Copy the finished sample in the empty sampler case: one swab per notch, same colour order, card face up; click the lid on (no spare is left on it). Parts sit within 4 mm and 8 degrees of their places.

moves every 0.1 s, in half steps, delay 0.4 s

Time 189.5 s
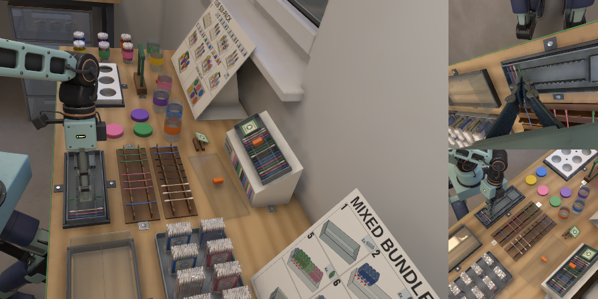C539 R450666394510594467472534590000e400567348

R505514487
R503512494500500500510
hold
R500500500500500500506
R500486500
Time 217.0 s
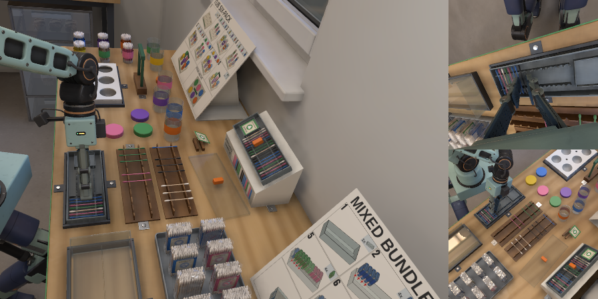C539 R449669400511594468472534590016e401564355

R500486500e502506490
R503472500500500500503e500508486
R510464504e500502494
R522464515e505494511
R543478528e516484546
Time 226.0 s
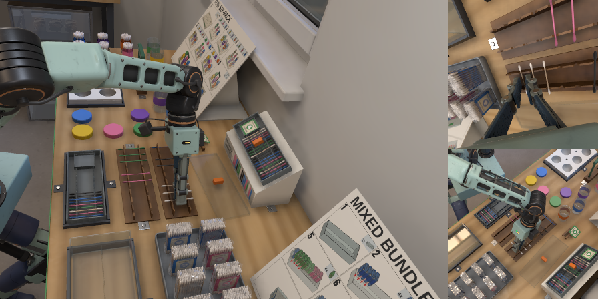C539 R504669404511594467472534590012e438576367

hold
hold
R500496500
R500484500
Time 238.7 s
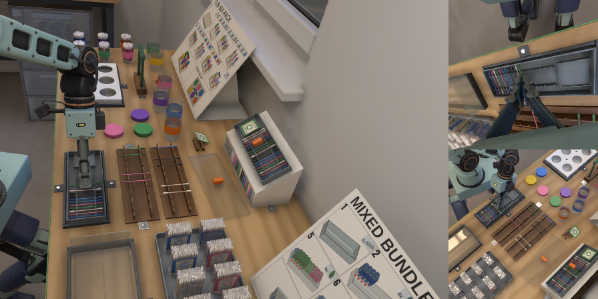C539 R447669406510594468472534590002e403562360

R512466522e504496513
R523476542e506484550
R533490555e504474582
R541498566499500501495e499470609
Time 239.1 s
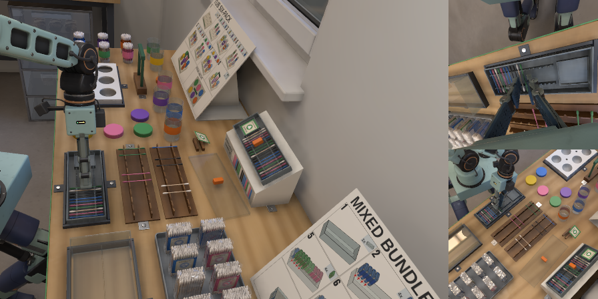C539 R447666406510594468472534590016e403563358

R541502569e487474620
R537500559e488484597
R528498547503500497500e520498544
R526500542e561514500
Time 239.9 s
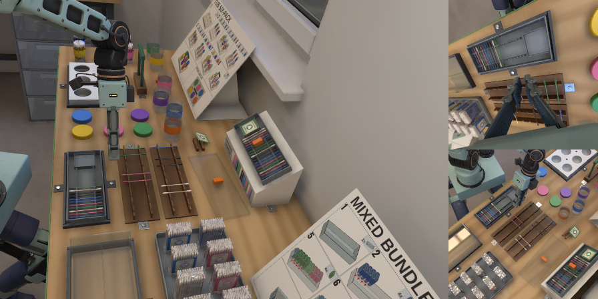C539 R460660427510594467473534590011e405556388

R515520524
hold
hold
R499500501500500500500
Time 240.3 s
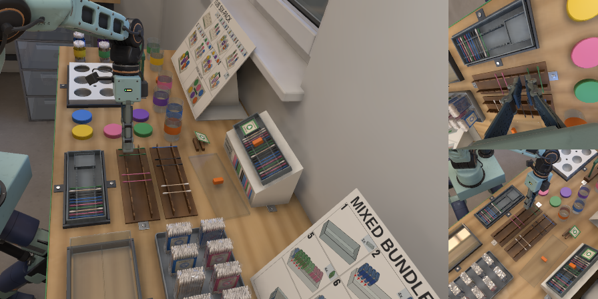C539 R466662438510594467473534590011e424563387

hold
R500500500
R500504497
R502516490e516510488
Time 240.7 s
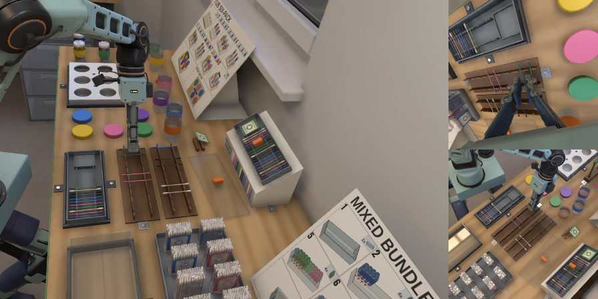C539 R468664441510594468473534590011e429565389

R505522487e526518481
R504518490e519512488
R501510499
hold
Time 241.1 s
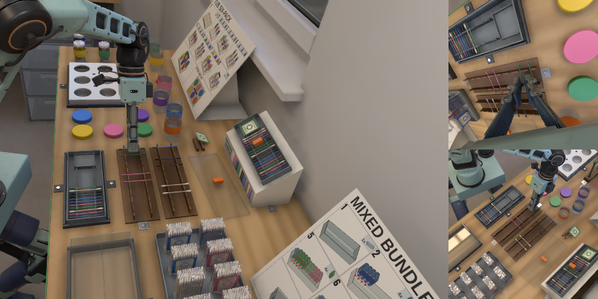C539 R468665441510594467473534590011e429565389

hold
R500500500500498500489
hold
R500500500500500500500
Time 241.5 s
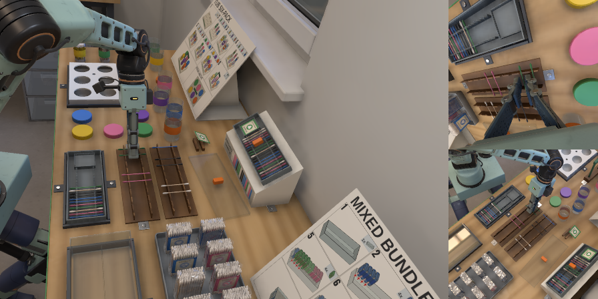C539 R469669439510594467473534590011e433568387

hold
hold
hold
hold
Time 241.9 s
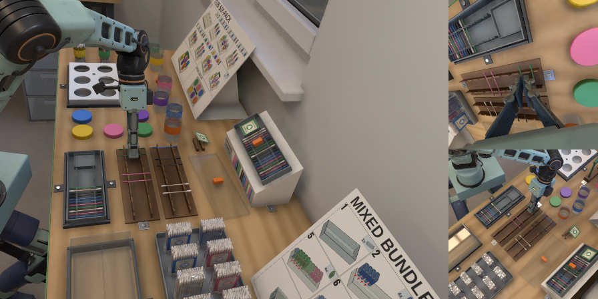C539 R469669439510594467472534590004e433568387

R499488501
R499472499
R493468490
R486476480
R470486462
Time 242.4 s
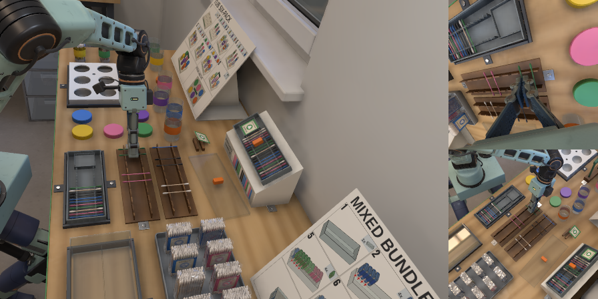C539 R469668439510594467472534590000e433568387

R455492444
R442498431e439484442
R441500426e462502420
R444502426e462506420
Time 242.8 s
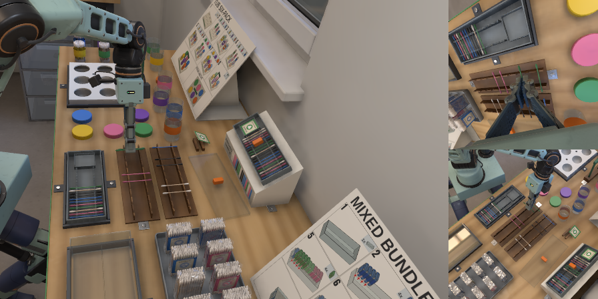C539 R466663436510594468472534590000e428565385

R444506432e469512424
R456514445e485516440
R474520464e495512463
R486516483
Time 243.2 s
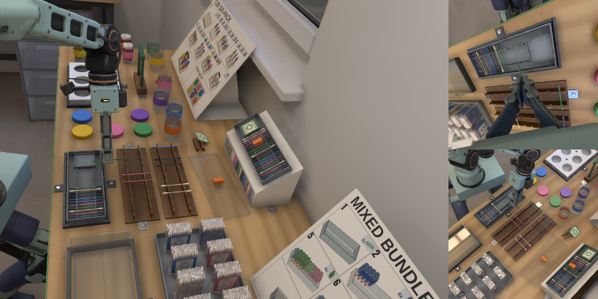C539 R454662421511594468472534590000e415561373

R494506494
hold
hold
R504506493
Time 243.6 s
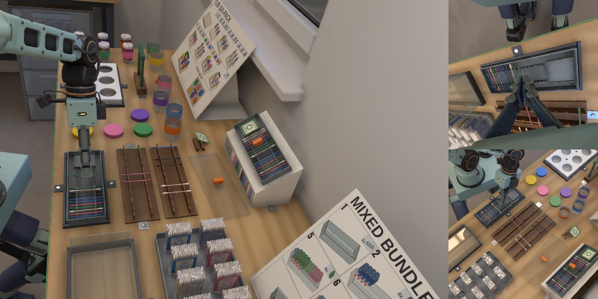C539 R446666411510594468472534590000e410564359

R506514486
R505514487
R502512493501500499510
hold
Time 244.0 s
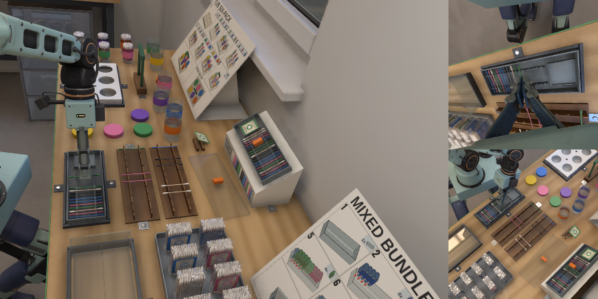C539 R446666411510594467472534590000e410564359

R500500500500500500506
R501486501
R501472501500500500497e500506489
R508464506e503504492
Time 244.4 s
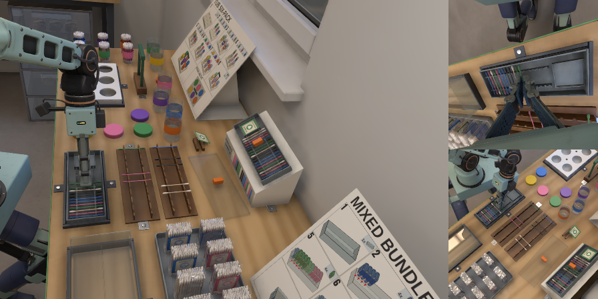C539 R446669408510594468472534590008e410565358

R524464513e503498509
R543478525e509486538
R561492536e517480564
R575498544e526482577
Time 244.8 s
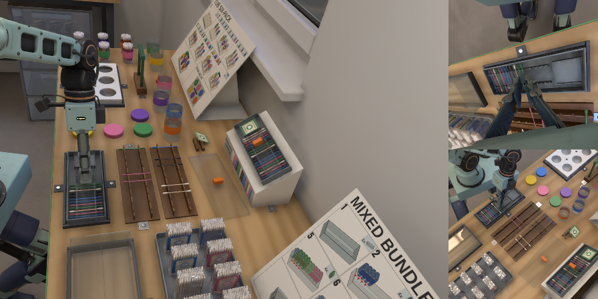C539 R447665409510594468472534590012e409565356

R579500549e541494572
R579500549e558508555
R581500547e571522540
R582502549e578534533
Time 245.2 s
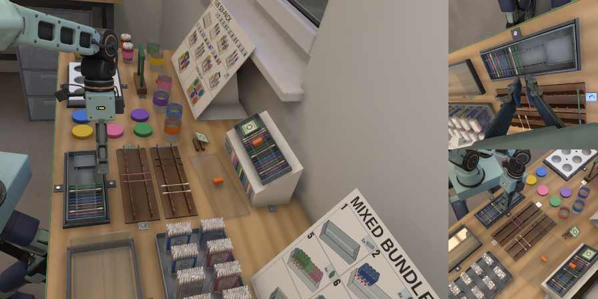C539 R457661415509594468472534590012e412563363

R579504549
R575506544
R568512540
R552518531
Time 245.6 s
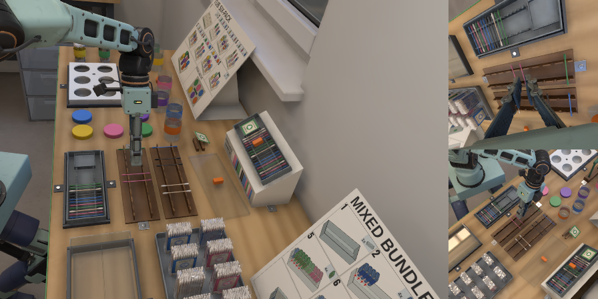C539 R475660425509594467472534590012e424564376

R532520519
R513514507
hold
hold
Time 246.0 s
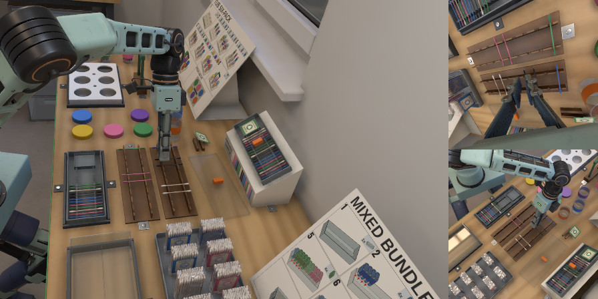C539 R491662434509594468472534590012e440573383

hold
R503512494
R505522487
R505522487
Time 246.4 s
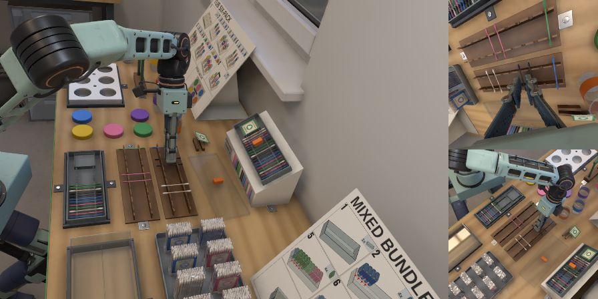C539 R494665436510594468472534590012e445577385

R502514493
hold
hold
R499500501500500500488
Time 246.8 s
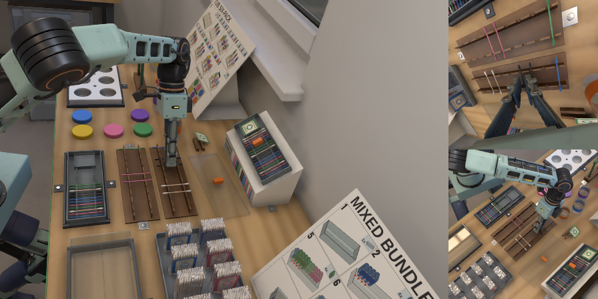C539 R494668434510594468472534590012e445577384

hold
hold
hold
hold
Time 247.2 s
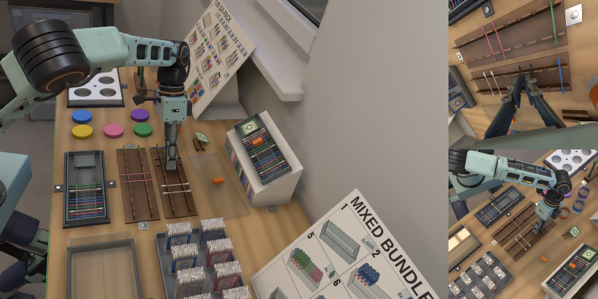C539 R495669433510594468472534590012e445578384

hold
R501496501
R501484501
R499472499
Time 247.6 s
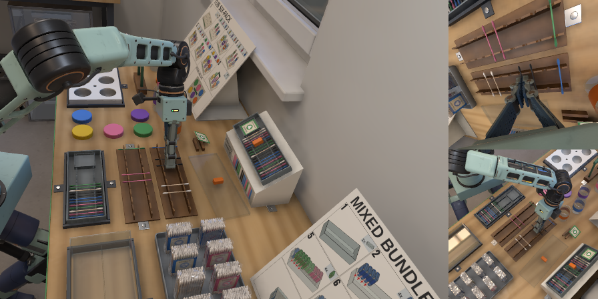C539 R494669434510594468472534590000e445578384

R489470494
R476476489
R454486480
R436494470
R423498466499500501500
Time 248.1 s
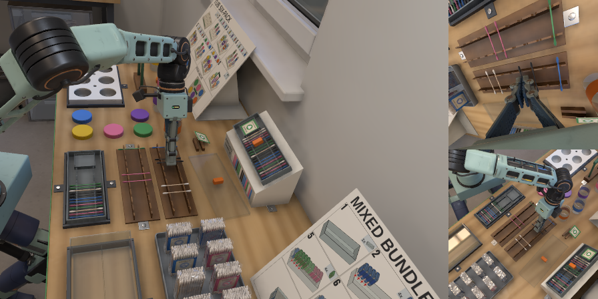C539 R494665434510594468472534590000e444576384

R419500464
R416500464
R416498464
R416498464e423474474
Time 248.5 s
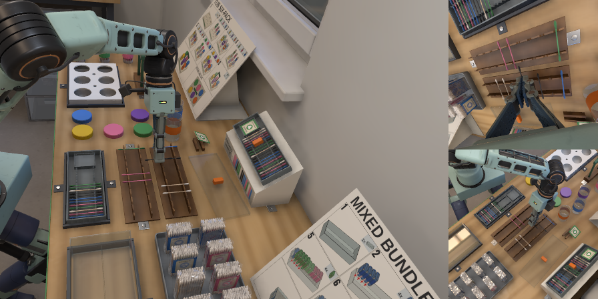C539 R485662430511594468472534590000e435570380

R417500465e445490456
R420504465e469504444
R429510468e483512444
R447516476e494510462
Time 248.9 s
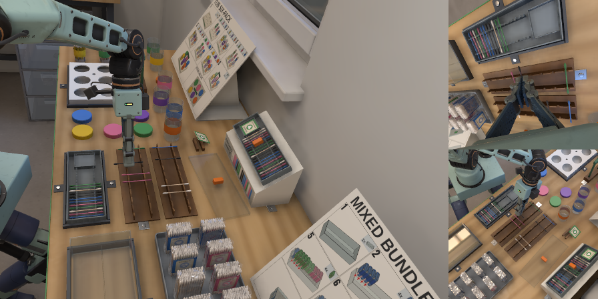C539 R467662422511594467472534590000e418562376

R468518486
R485512495
hold
hold
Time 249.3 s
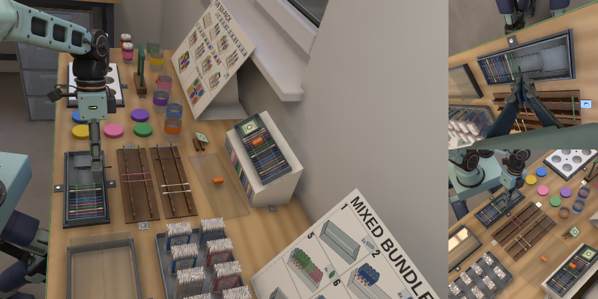C539 R449663415511594467472534590000e409562365

hold
R504508493
R506514486
R505514487501500499500
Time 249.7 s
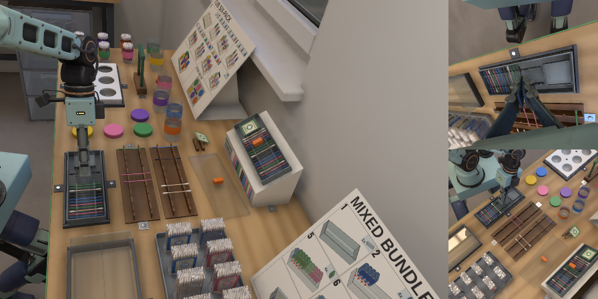C539 R445666413510594467472534590000e408562363

R502512493501500499510
hold
R500500500
R500486500
